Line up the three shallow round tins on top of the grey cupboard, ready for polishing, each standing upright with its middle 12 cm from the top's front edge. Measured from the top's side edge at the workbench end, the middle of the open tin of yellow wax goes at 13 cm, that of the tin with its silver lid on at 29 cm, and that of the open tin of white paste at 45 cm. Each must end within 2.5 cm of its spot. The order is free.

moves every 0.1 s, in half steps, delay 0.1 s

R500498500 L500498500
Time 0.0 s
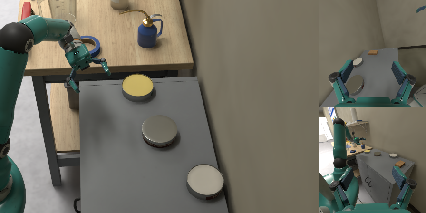C548 R415763374552509585585502448096e330725359 L465774514547512412415533459096e415728509

L504500499500498500500
L509502495502494499500
L520504490502486499500
L531510484504478499500
L544516478506472500500
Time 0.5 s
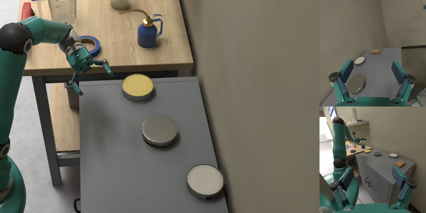C548 R415763374552509585585502448096e330725359 L469775512555513418420534451096e414726506

L556518472507466502500
L565522468507464502500
L570526462506464505500
L578530460507464508500
L583532458505466511500
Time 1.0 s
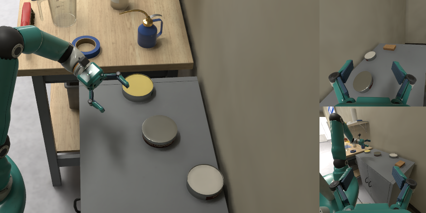C548 R415763374552509585585502448096e330725359 L487782503577519439437535431096e410722497

L585532455504470513500
L587534455503472516500
L585536455504474520500
L584538453503474522500
L582538454503476524500
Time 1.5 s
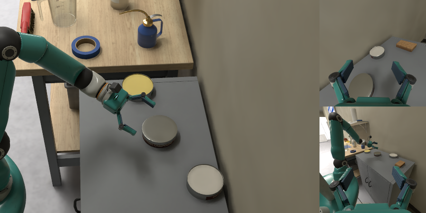C548 R415763374552509585585502448096e330725359 L510792490586533461451529418096e411722497

L583538456502476527500
L580536459502476529500
L575536458502478529500
L570536462501478529500
L569534464499478530500
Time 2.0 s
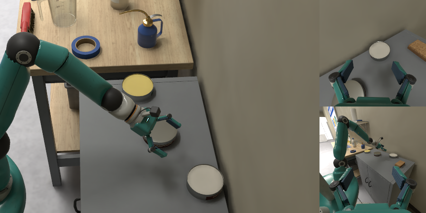C548 R415763374552509585585502448096e330725359 L531803479580556479463519409096e426728496

L565532466498478528500
L561532467498478528500
L559530467496478528500
L557530468494480527500
L552530472492482523500
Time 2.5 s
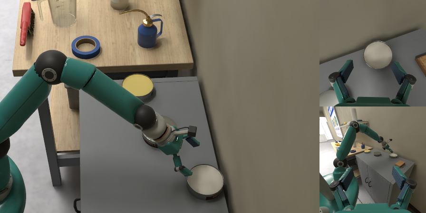C548 R415763374552509585585502448096e330725359 L547813470565575491478508403096e445738489

L544528474492482521500
L533520479493486517500
L521512487495490510500
L511506495
hold
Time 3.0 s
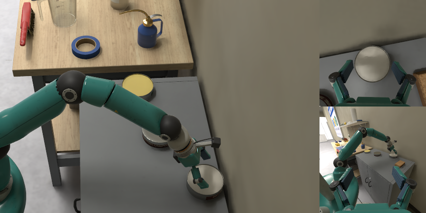C548 R415763374552509585585502448096e330725359 L555818465556583494488500401096e455747483

L500498500500500500500
hold
hold
L499504502
L499514502
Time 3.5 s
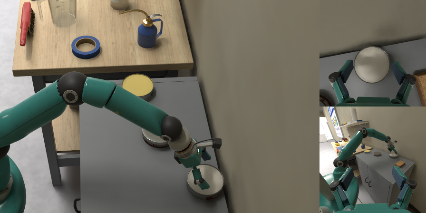C548 R415763374552509585585502448096e330725359 L555819465556583494488500401096e456747483

L501524502
L501526502
L499518502
hold
hold
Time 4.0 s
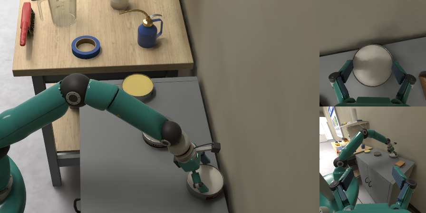C548 R415763374552509585585502448096e330725359 L555824465556583494488500401096e457749483

hold
hold
hold
L500496500
L500494500
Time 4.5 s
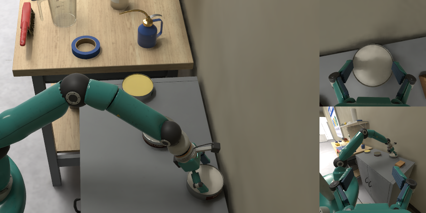C548 R415763374552509585585502448096e330725359 L555824465556583494488500401096e457749483

hold
hold
hold
L499502502
L499508502
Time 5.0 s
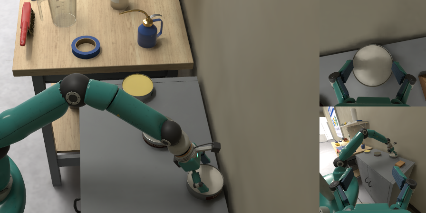C548 R415763374552509585585502448096e330725359 L555824465556583494488500401096e457749483

L500510500
L500510500
L500508500
L500510500
L492510500499500502500
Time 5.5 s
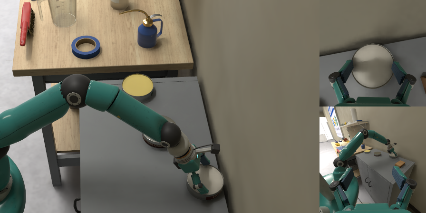C548 R415763374552509585585502448096e330725359 L555826465556582493488500401096e458750483

L482510501
L465512502501500504500
L451512502
L444512500502500506500
L442512501502500508500
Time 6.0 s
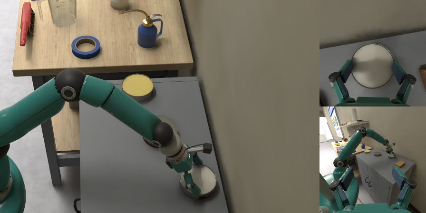C548 R415763374552509585585502448096e330725359 L547826465555583493489499401096e453744485

L442512501
L442512501502500506500
L442512501502502508500
L442512501
L442512501504500505500
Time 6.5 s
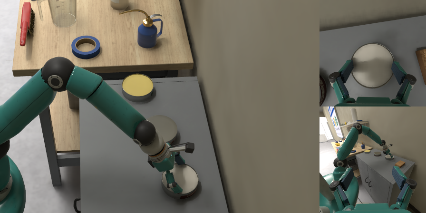C548 R415763374552509585585502448096e330725359 L532826465553585493489498401096e444737488

L442512501504500507500
L442512501
L442510503504502507500
L442510503
L444508502504500507500
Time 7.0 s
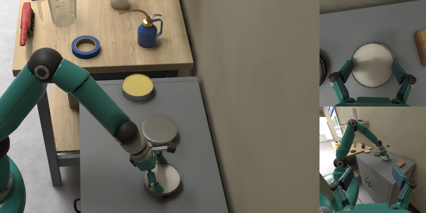C548 R415763374552509585585502448096e330725359 L518826465550586493489498401096e436731490

L442508503
L442508503504502505500
L442508501504502505500
L444506500504500507500
L444506502
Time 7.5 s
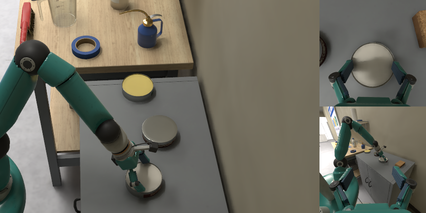C548 R415763374552509585585502448096e330725359 L504826465547588493489498401096e428727492

L444506502504502505500
L442506503504502505500
L442504503504502505500
L449504503504500505500
L461504501
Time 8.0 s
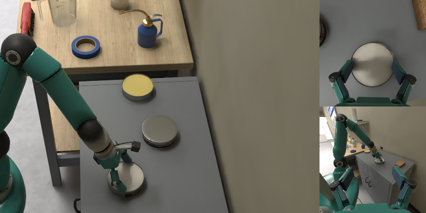C548 R415763374552509585585502448096e330725359 L490826466545589493489498401096e419724494

L475504501
L488504502503502503500
hold
hold
L500496500500500500500
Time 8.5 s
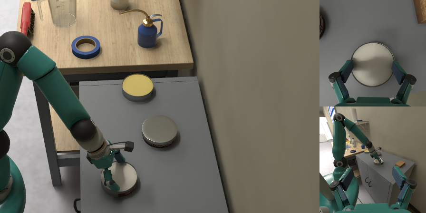C548 R415763374552509585585502448096e330725359 L487826466544590494489498401096e417723494

L498492501
L499486502504500501500
L505466509504498501500
L517450520504492499500
L539458545501486498500
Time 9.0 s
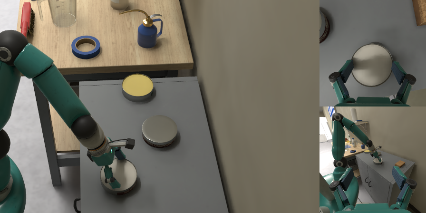C548 R415763374552509585585502448096e330725359 L489820468544590496492500400096e413722495

L558480568501480498500
L573496582501478498500
L576500584503478497500
L574498586503478495500
L572498587503478495500
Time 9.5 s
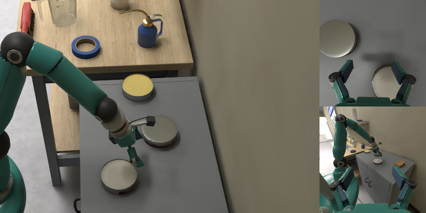C548 R415763374552509585585502448096e330725359 L507818488546589505511501401096e422725495

L574500586503478495500
L574500586503478497500
L574500586501476498500
L574500586501478496500
L571500581503480495500
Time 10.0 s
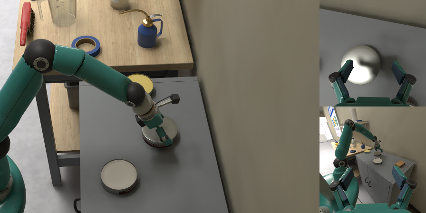C548 R415763374552509585585502448096e330725359 L527819510546587515530501405096e436734498

L561500571503482495500
L543500552503486497500
L527500534503490497500
L513498517
hold
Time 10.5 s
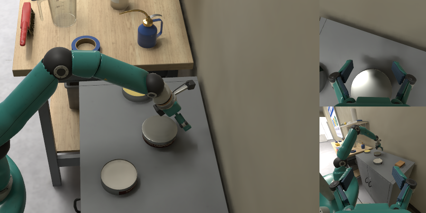C548 R415763374552509585585502448096e330725359 L537819522546586522541502409096e445741500

hold
hold
L500510500498500501500
L500524500
L500542500498498499500
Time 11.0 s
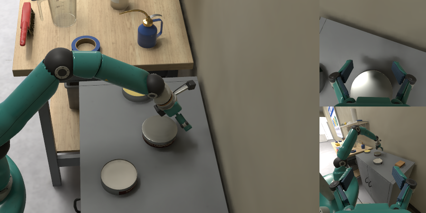C548 R415763374552509585585502448096e330725359 L537822522546586521541501409096e445742500

L496552499
L486542494
L476522489
L469506488500502500500
L467500489
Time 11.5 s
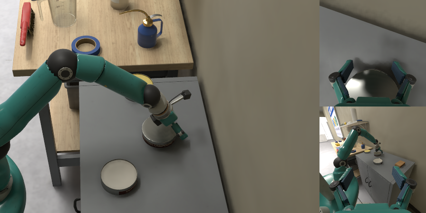C548 R415763374552509585585502448096e330725359 L533831520546586521541500409096e445742501

L460498487499504502500
L449500484497508503500
L440500483499510504500
L433498481499512504500
L430498477497512505500
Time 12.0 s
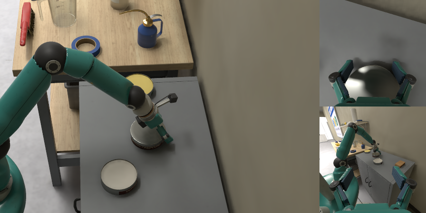C548 R415763374552509585585502448096e330725359 L519831516546587517534500406096e437735501

L431498479497510505500
L431498479499510504500
L433500479499512504500
L440500481497510505500
L449500484497508505500
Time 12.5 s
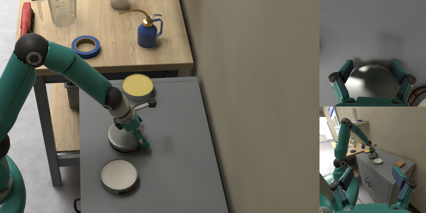C548 R415763374552509585585502448096e330725359 L502831510544589511525500403096e425728499

L464500490499506502500
L477498492
L489498497500502500500
hold
hold
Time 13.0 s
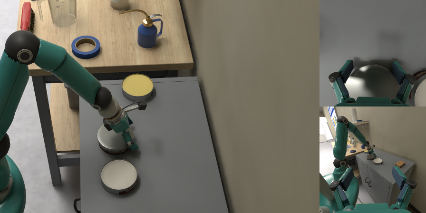C548 R415763374552509585585502448096e330725359 L496831509543590509521500402096e421726499

L500498500
hold
L507492502
L511482503
L514460504500498500500
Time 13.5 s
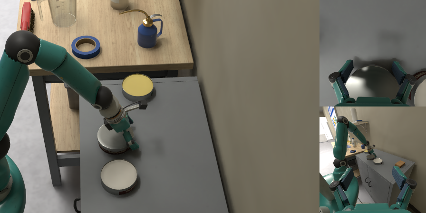C548 R415763374552509585585502448096e330725359 L497830509543590509522500402096e421726499

L514440512500494500500
L513440544502482499500
L513454578501470498500
L514476600501466498500
L513492611503464497500
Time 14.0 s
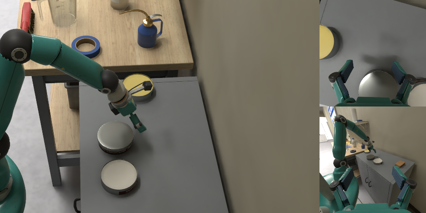C548 R415763374552509585585502448096e330725359 L501818523542589518539500408096e419725499

L512500614503462497500
L512502615505462496500
L512502615505464496500
L512502615505464496500
L510502614503462497500
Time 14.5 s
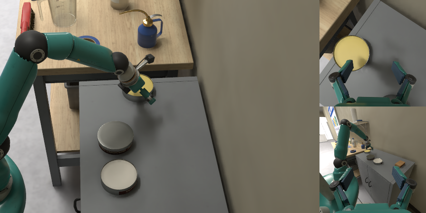C548 R415763374552509585585502448096e330725359 L505819554535587533568501426096e428732506

L510502614503462497500
L510500608505466496500
L510500595506470498500
L506500569504478499500
L505500543502486499500
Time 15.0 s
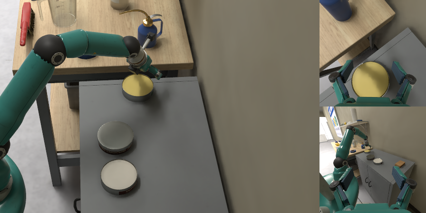C548 R415763374552509585585502448096e330725359 L507819579526586544586501449096e437743515

L502498520502492499500
hold
hold
hold
hold
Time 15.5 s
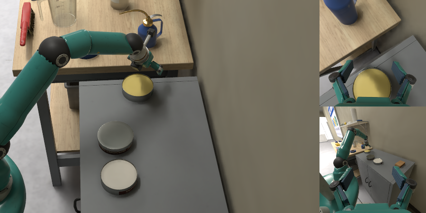C548 R415763374552509585585502448096e330725359 L507819582524586545588501452096e438745516

L500510500501502498500
L500524500
L501542502
L502550499499502498500
L497542489
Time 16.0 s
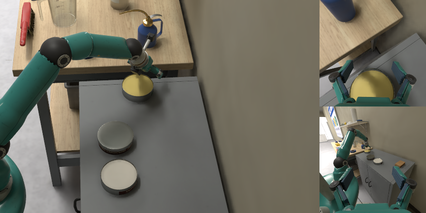C548 R415763374552509585585502448096e330725359 L508828582526585545587500451096e440747517

L487524479
L484508474500500500500
L479500473
L472498471499500502500
L463498467
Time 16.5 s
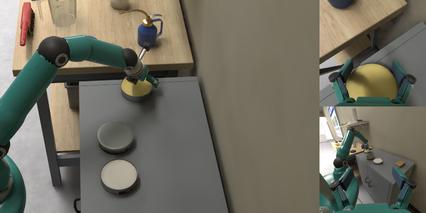C548 R415763374552509585585502448096e330725359 L503831575526585545587500450096e437743515

L454500460496500501500
L451500454494500502500
L448500453495500504500
L450498453497500503500
L454500458497500503500
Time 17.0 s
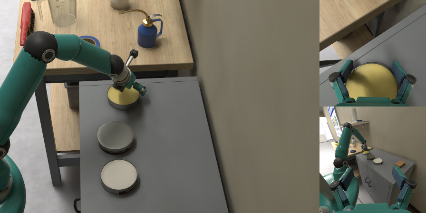C548 R415763374552509585585502448096e330725359 L490831563525587542587500450096e429734509

L463500467
L474500477496500501500
L483498484
L491498492
hold
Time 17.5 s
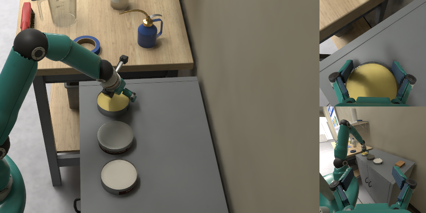C548 R415763374552509585585502448096e330725359 L484831557524588541587499450096e425731506

hold
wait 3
L500500500
hold
hold
L504494505
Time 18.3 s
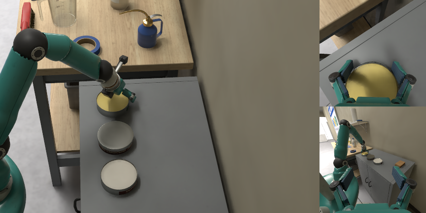C548 R415763374552509585585502448096e330725359 L484831557524588540587499450096e425731506

L505484511
L507462515
L503438511
L493418498
L480410481
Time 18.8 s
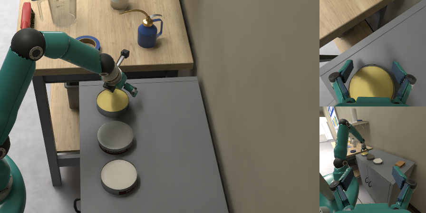C548 R415763374552509585585502448096e330725359 L485822560524588541587499450096e420728504

L461422460
L444438446
L441452443
L446460447
L461472462
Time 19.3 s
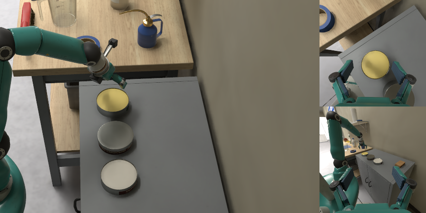C548 R415763374552509585585502448096e330725359 L473805548524588541587499450096e401719491

L476482476
L488492489
hold
hold
hold
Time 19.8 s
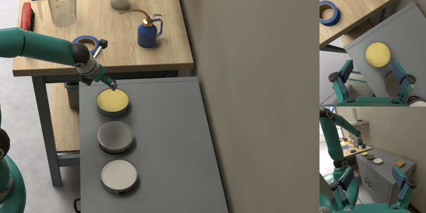C548 R415763374552509585585502448096e330725359 L468802543524588541587499450096e397718489

hold
hold
hold
hold
hold
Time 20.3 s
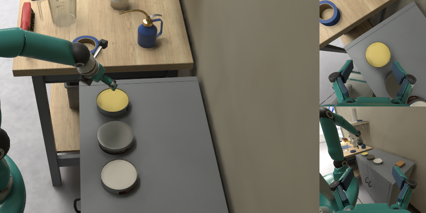C548 R415763374552509585585502448096e330725359 L468802543524588540587499450096e397718489

hold
hold
hold
hold
hold
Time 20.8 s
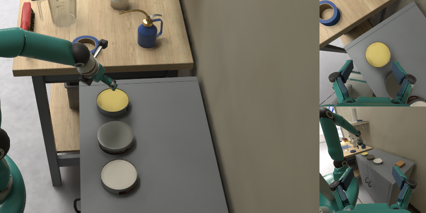C548 R415763374552509585585502448096e330725359 L468802543524588540587499450096e397718489

done
